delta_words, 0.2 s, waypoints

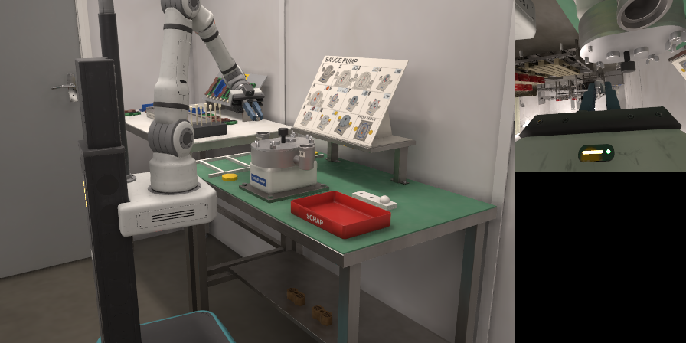R -7 283 1682, 36 50 -79, 91 0 41, 16. Base. Camera 529, 0 27 96, 100 2 0

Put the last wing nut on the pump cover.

R left 6 down 29 near 20 tipaway 0 close 6 B500500500
